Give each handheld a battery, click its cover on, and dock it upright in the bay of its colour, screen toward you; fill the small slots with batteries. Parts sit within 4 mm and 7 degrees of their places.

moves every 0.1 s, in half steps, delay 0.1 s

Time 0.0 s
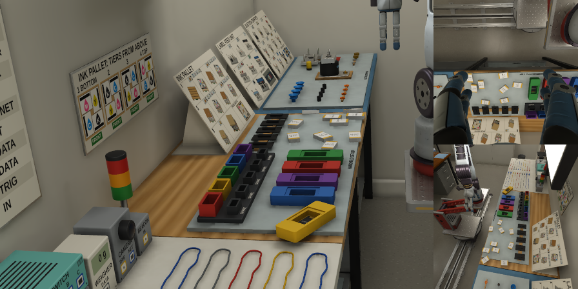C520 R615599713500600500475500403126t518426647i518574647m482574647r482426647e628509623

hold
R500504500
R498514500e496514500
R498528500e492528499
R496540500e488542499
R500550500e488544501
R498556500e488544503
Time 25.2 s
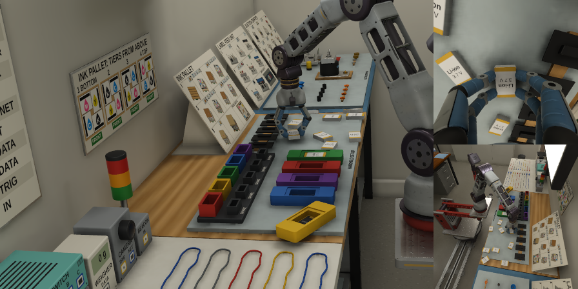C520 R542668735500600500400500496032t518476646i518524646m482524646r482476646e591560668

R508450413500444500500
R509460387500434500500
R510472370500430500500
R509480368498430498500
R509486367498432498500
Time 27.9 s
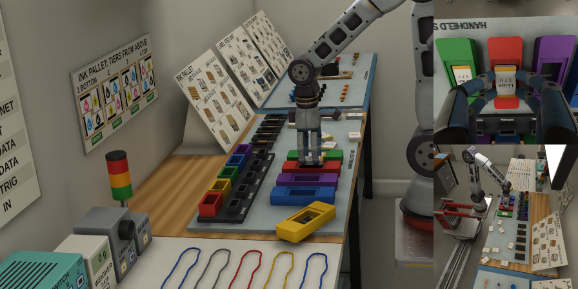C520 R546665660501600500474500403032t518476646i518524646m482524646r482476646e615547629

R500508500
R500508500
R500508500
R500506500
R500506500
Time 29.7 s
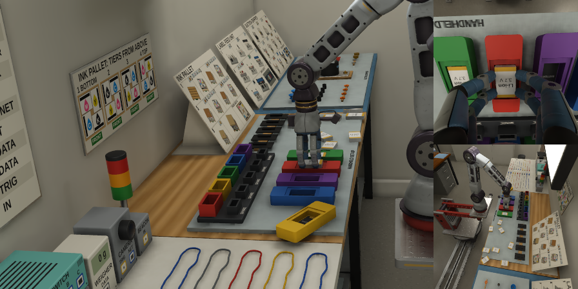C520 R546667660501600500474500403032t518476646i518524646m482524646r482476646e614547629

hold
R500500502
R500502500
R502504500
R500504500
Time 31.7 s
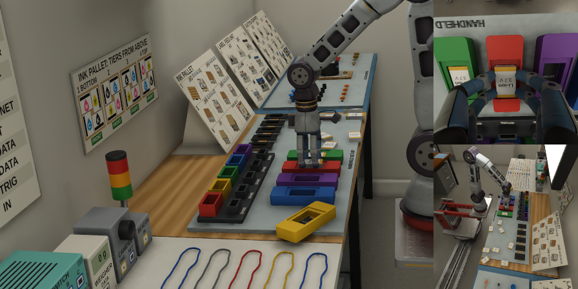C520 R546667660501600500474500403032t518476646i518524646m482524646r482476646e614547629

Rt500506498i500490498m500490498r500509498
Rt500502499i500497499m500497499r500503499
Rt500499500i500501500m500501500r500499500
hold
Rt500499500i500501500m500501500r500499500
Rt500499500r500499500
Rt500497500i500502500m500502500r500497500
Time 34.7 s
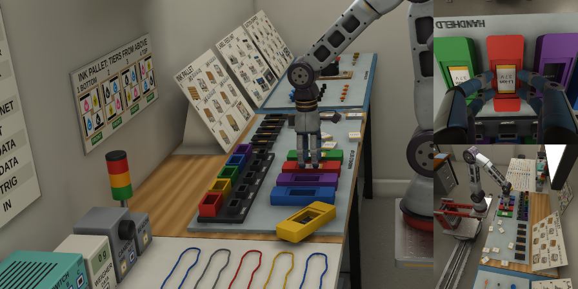C520 R546667660501600500474500403040t518472646i518527646m482528646r482472646e614547629

R503470506500512500500i500501500r500499500
R507474515500526500500m500501500
R515476535500548500500
R521482552500568500500
R529486570500584500500t500499500
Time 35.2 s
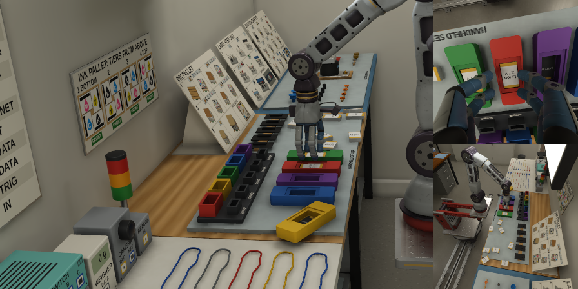C520 R548661665500600500452500412041t518472646i518528646m482528646r482472646e618547628

R534492577500592500500
R538498585502594500500
R539502589502594498500
R539504591502594498500
R539508591502594500500
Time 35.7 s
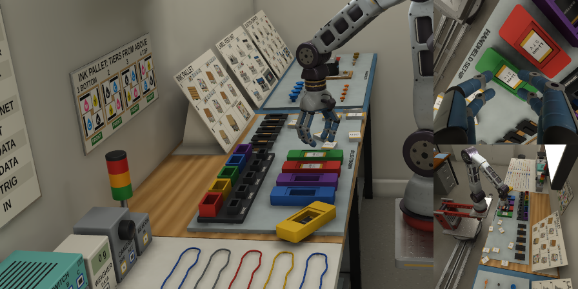C520 R557659685500600499404500473042t518471646i518528646m482529646r482472646e615547632

R537512589502590500500
R536518581502580500500
R528524564502556498500
R520526542502532498500
R508522523500514500500
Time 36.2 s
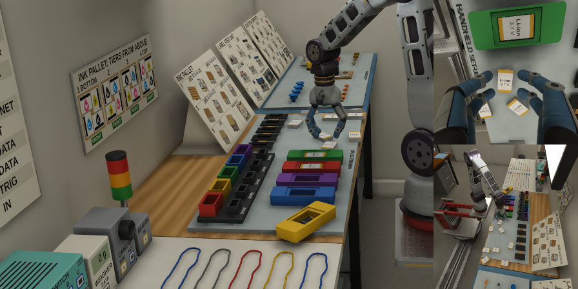C520 R565664705500600500407500537042t518471646i518528646m482529646r482472646e610548641

R503514510
hold
hold
hold
hold
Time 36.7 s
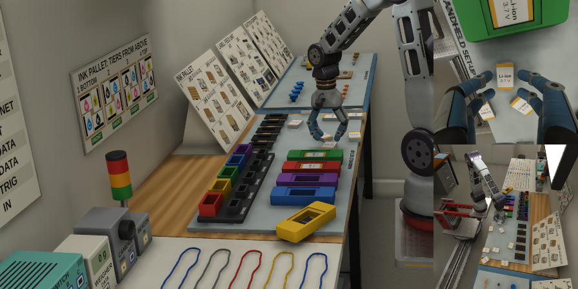C520 R566666707500600500408500540042t518471646i518528646m482529646r482472646e610549643

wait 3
R500504500
R502510500
R502516500
R502520500
R500522500502500500500
R500522500
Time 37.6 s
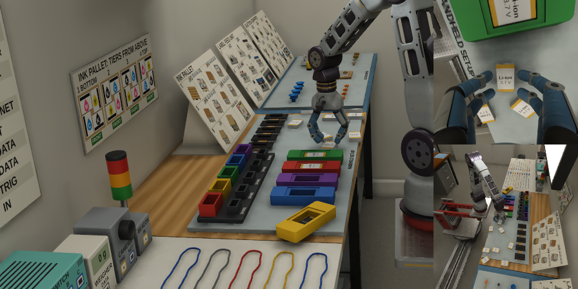C520 R566669707500600500408500540042t518471646i518528646m482529646r482472646e608549645

R500518500
R500514500
hold
hold
hold
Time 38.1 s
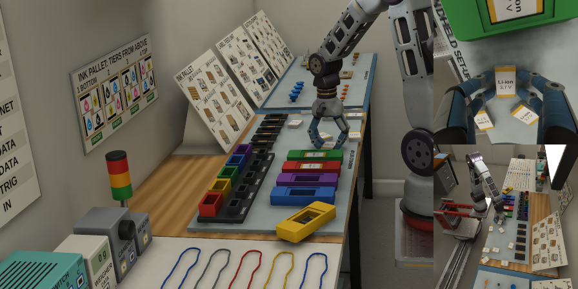C520 R566673707500600501408500540042t518471646i518528646m482529646r482472646e607549646

Rt500503500i500497500m500498500r500503500
Rt500506500i500494500m500494500r500506500
Rt500509500i500491500m500491500r500509500
Rt500501500i500498500m500498500r500502500
Rt500503499i500494498m500495499r500506498
Rt500506497i500489496m500490497r500511496
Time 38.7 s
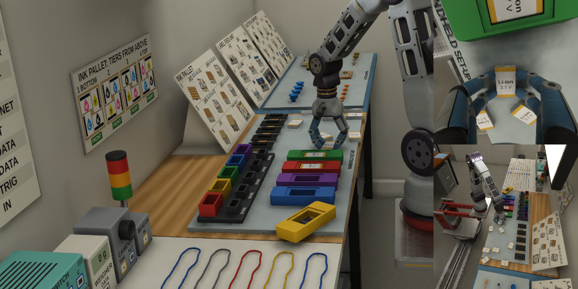C520 R566673707500600501408500540034t518475647i518525647m482525646r482475647e607549646

Rt500508497i500488496m500489496r500512496
hold
hold
Rm500490497
R500494500
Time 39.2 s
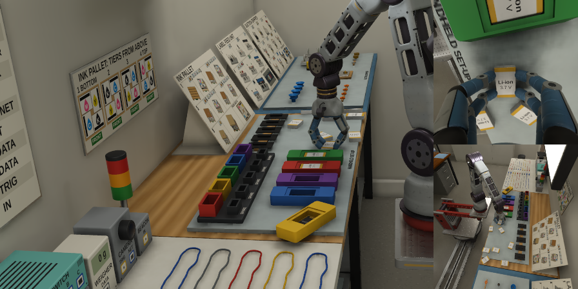C520 R566673707500600501408500540032t518476646i518524646m482524646r482476646e607549646

R500480500
R497464488500510500500
R489448467500530500500
R476442438500550500500
R465446409500566500500
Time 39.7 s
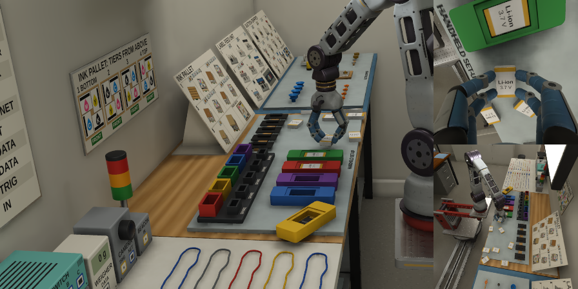C520 R564664701500600501417499556032t518476646i518524646m482524646r482476646e612548638

R459456389498574500500
R458466379498576500500
R456474378498574500500
R456482376498572500500
R456488376498570500500
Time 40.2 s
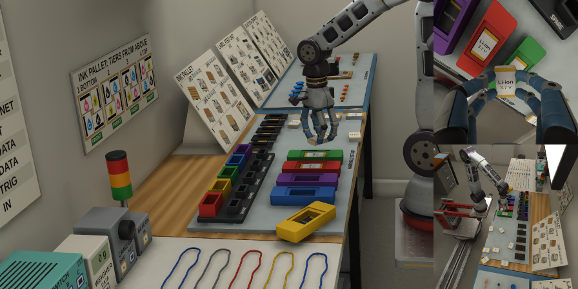C520 R553655672500600501467499594032t518476646i518524646m482524646r482476646e622546625

R456496376498570500500
R456508378498568500500
R459522385498564500500
R467534407498548502500
R476544438498526502500
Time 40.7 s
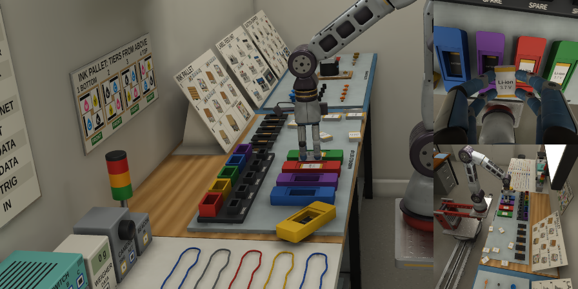C520 R543658643500600501521499598032t518476646i518524646m482524646r482476646e622546626

R487540467
R495530486
R500516496
hold
hold
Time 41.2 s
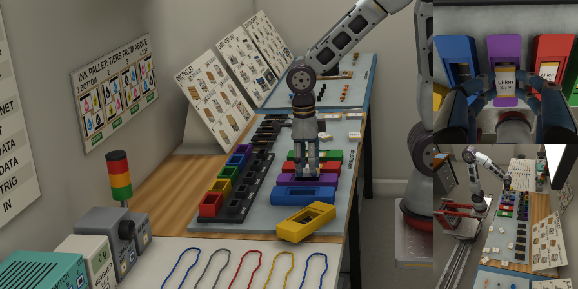C520 R541665639500600500524500597032t518476646i518524646m482524646r482476646e618547626

hold
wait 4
R498500500500502498500
R496502498
R496504498500504498500
R498506498
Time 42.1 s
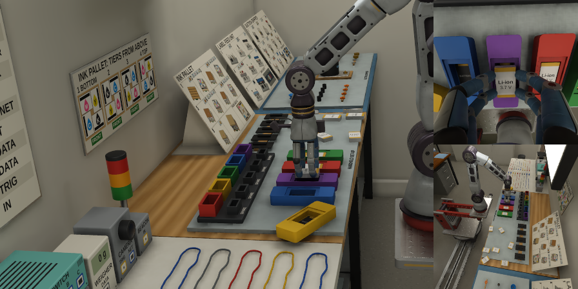C520 R541665638501600500526500597032t518476646i518524646m482524646r482476646e616547627

R498506500
R500506500
R500508500
R500508500
R500506500
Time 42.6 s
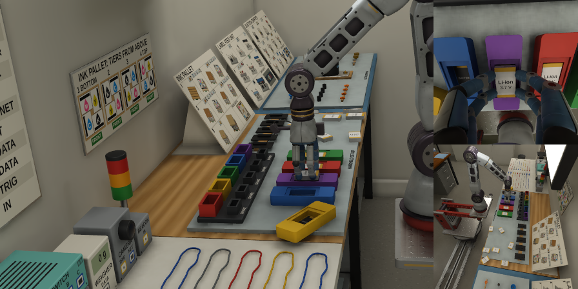C520 R541667638501600500526500597032t518476646i518524646m482524646r482476646e615547627

R500504500
hold
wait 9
Rt500505499i500490498m500491498r500510498
Rt500502499i500496499m500496499r500504499
Rt500499500i500501500m500501500r500499500
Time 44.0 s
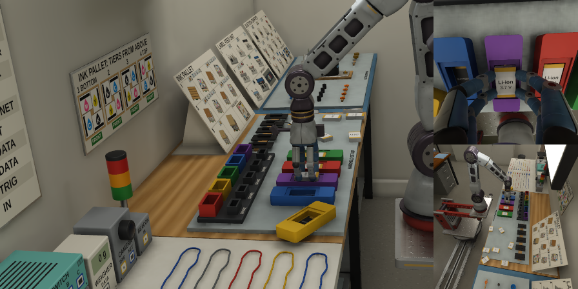C520 R541667638501600500526500597032t518476646i518524646m482525646r482476646e614547627

hold
Rt500499500i500501500r500499500
Rt500499500i500501500m500501500r500499500
Rt500498500i500502500r500498500
hold
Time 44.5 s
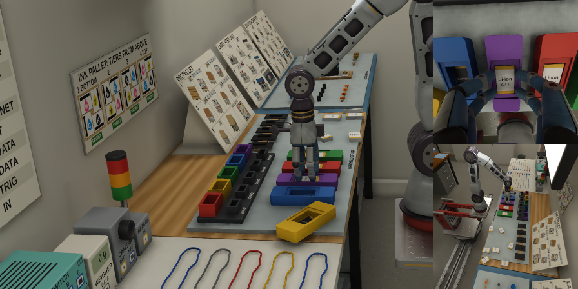C520 R541667638501600500526500597037t518473646i518525646m482526646r482474646e614547627

Rt500498500r500499500
Rt500498500i500502500
hold
Rt500500501i500503500
Rt500501500
Ri500503501
hold
hold
Rt500501500
hold
hold
hold
hold
hold
hold
hold
Ri500503501r500499500
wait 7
Ri500502501
hold
hold
hold
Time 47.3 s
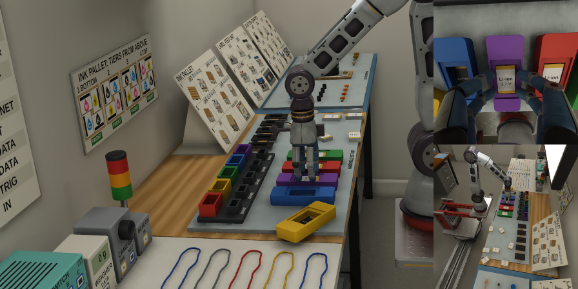C520 R541667638501600500526500597038t518473646i518527646m482526646r482473646e614547627

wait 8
Ri500501500
hold
hold
hold
hold
R500498500
R500486500
R500472504500496500500
R504458520500476500500t500499500m500502500r500499500
R510456541500452500500i500501500
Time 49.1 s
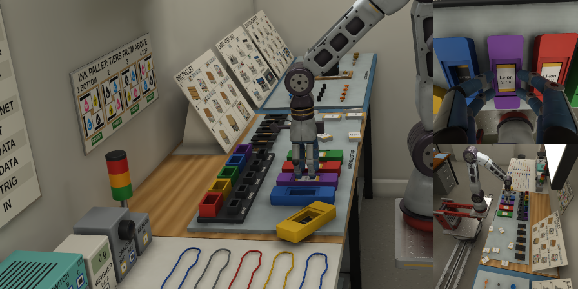C520 R541664639501600500524500597039t518473646i518528646m482526646r482473646e618547627

R519462571500430500500t500498501m500502501r500498501
R523470594500418500500
R527478610500410500500
R529486616500408500500
R532492622500408500500
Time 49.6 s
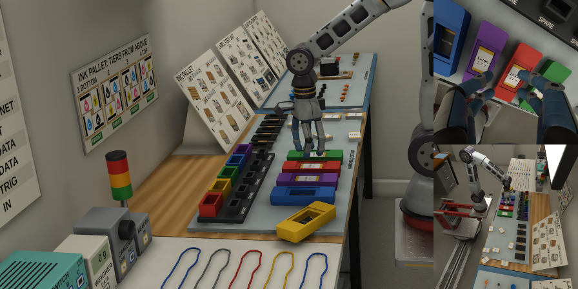C520 R546655660500600500460500592042t518471647i518529646m482529647r482471647e621546626

R532496626502408500500
R532498627502408500500
R533502631502408500500
R533506633502408500500
R533512637502406500500
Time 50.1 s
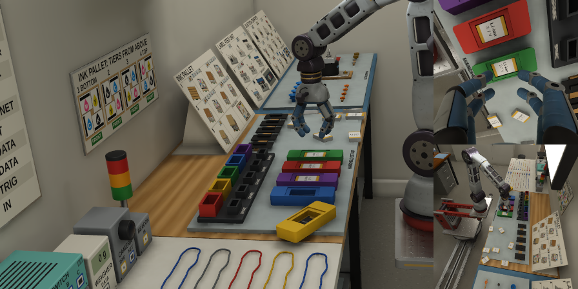C520 R554655691500600499407500536042t518471647i518529646m482529647r482471647e613547635

R533516639502406500500
R533526637502408500500
R532532626502418500500
R523540598502444498500
R516540567502470498500
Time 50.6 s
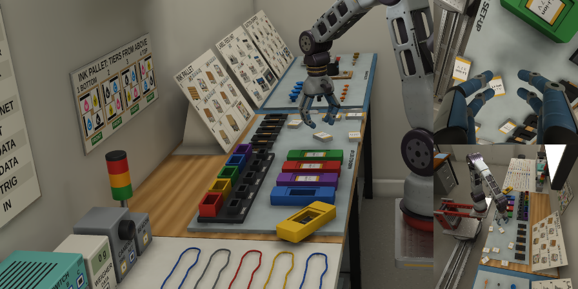C520 R563660724499600499407499462042t518471647i518529646m482529647r482471647e605552655

R507534533
R503522514
hold
hold
hold
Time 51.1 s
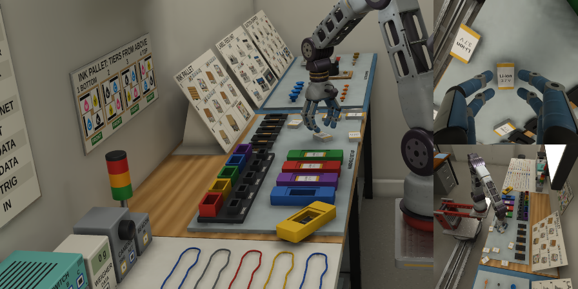C520 R565666731500600500410500455042t518471647i518529646m482529647r482471647e603554660

hold
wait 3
R500506500
R500510500
R500516500
R500520500
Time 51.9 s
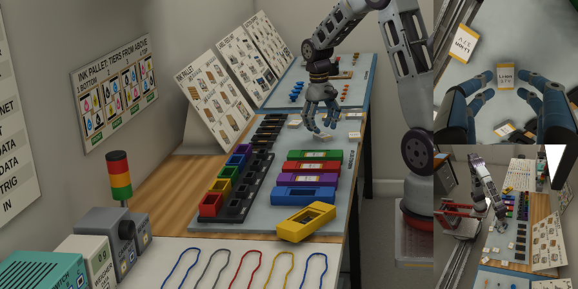C520 R564667731500600500410500455042t518471647i518529646m482529647r482471647e602554660

R500522502
R500522502
R500518500
R500514500
R500506500
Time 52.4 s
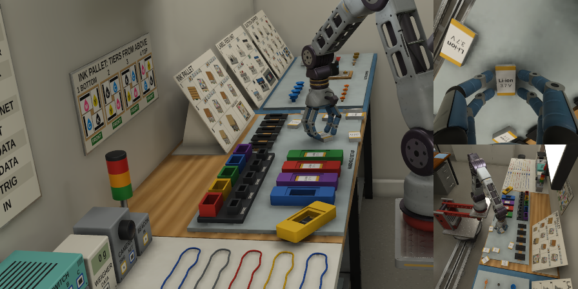C520 R564672731500600500410500455042t518471647i518529646m482529647r482471647e601555663

hold
hold
Rt500504500i500497500m500496500r500504500
Rt500507500i500494500m500493500r500507500
Rt500507500i500490500m500495500r500510500
Rt500505500i500496500m500495500r500505500
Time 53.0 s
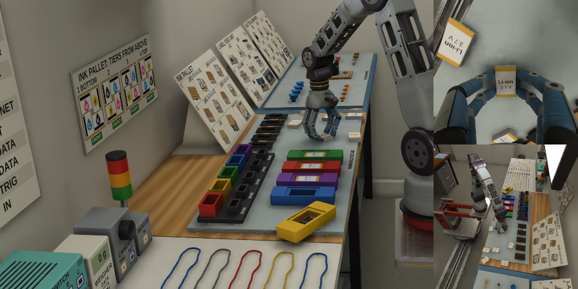C520 R564673731500600500410500455035t518475647i518526646m482525647r482475647e601555663

Rt500503499m500495499r500504499
Rt500506498i500492497m500490497r500508497
Rt500509496i500486495m500485495r500513495
Rt500510497m500485495r500514495
Ri500487496
Rt500509497r500513496
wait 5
R500486500
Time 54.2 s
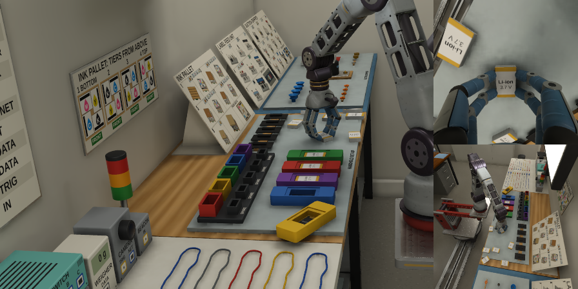C520 R564673731500600500410500455032t518477646i518524646m482524647r482476646e601555663

R498472496500504500500
R494454476500522500500
R487446449500546500500
R480444416500568500500
R473456390500580500500
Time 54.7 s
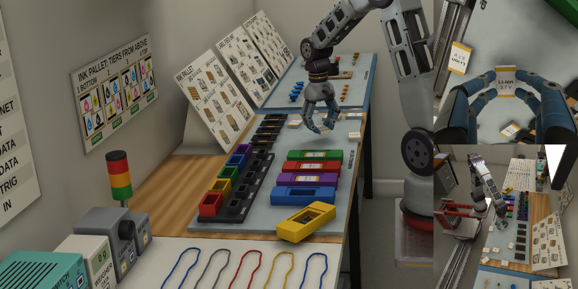C520 R562662721500600500402500482032t518477646i518524646m482524647r482476646e605551652

R470468374500582500500
R467476371500582500500
R467482369498580500500
R467486369498578500500
R469490368498576500500
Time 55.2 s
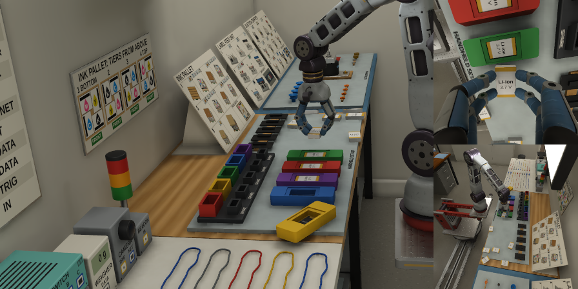C520 R554656689501600501413500549032t518477646i518524646m482524647r482476646e614547633

R467494369498574500500
R467496369498574502500
R467498369498574502500
R467500369498574500500
R467504369498572500500
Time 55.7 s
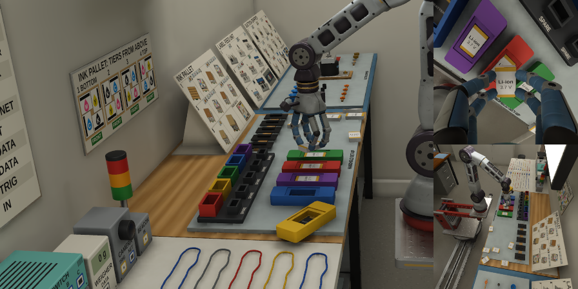C520 R546655657500600501460499592032t518477646i518524646m482524647r482476646e623546625

R467508369498570500500
R467512371498570500500
R468520374498568500500
R471524384498560502500
R477530410498538502500
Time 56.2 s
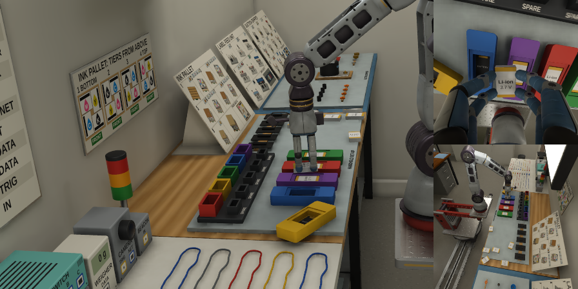C520 R538659625500600501517499598032t518477646i518524646m482524647r482476646e619547626

R482534439498516500500
R491528469498504500500
R495518486
R500508498
hold
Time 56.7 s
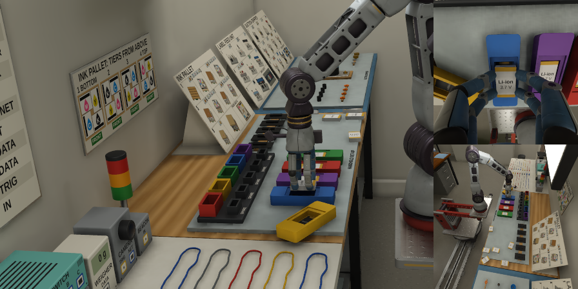C520 R536664617500600500525500597032t518477646i518524646m482524647r482476646e613547625

hold
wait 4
R498500498
R496502498
R496504498
R498506498
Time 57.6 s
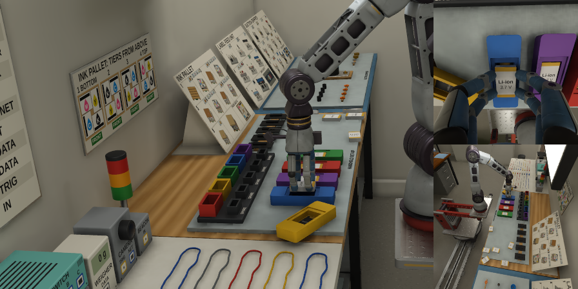C520 R535665617500600500525500597032t518477646i518524646m482524647r482476646e612547625

R500506498
R500506498
R500506500
R500508500
R500506500
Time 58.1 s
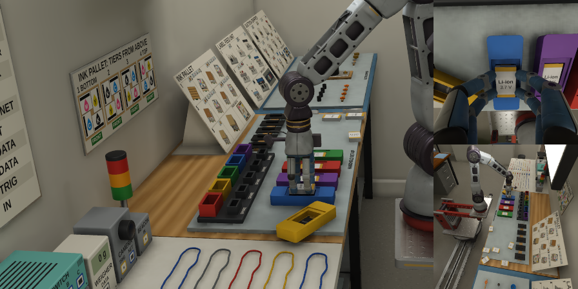C520 R535666616500600500525500597032t518477646i518524646m482524647r482476646e611547625

R500504500
R500502500
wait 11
Rt500504499i500493498m500493498r500507498
Rt500501500i500499500m500499500r500501500
Rt500499500i500501500m500501500r500499500
hold
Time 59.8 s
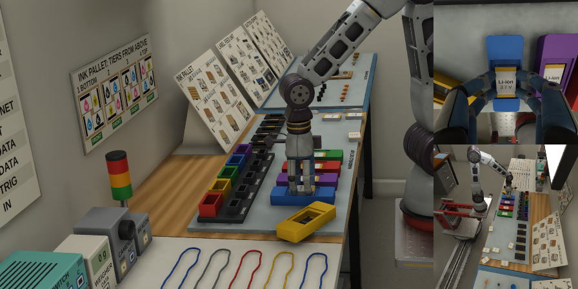C520 R535667616500600500525500597034t518476646i518526647m482525647r482475647e610547625

Rt500499500i500501500m500501500r500499500
Rt500499500m500501500r500499500
Rt500496500i500503500m500504500r500497500
Ri500504500r500496500
Rm500504500
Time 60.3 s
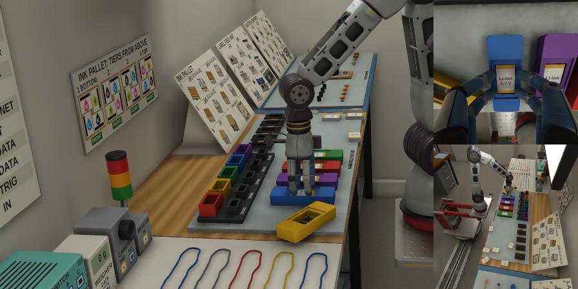C520 R535667616500600500525500597039t518472646i518527646m482526646r482474646e610547625

Rm500504500r500496500
Rt500501500m500504500r500496500
Rt500501500
Ri500499500
hold
Rm500499500
Rm500498500
Rr500500501
hold
R500500500r500501501
R500488500
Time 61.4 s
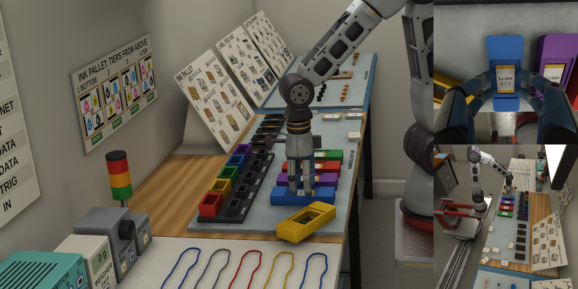C520 R535667616500600500525500597041t518472646i518529646m482529646r482471647e610547625

R500476504
R508462519
R518458544t500499500
R532460577r500500499
R540470603
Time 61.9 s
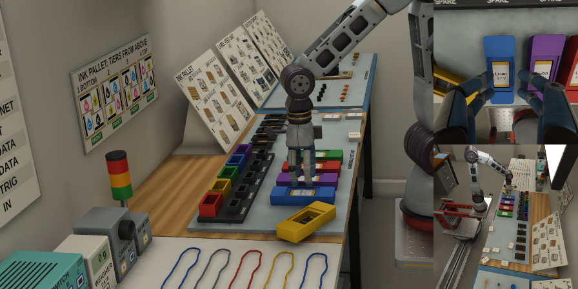C520 R537659622499600500525500597041t518472646i518529646m482529646r482471647e620546626

R547478618500502500500
R548484624
R550488628
R550492628
R550494628
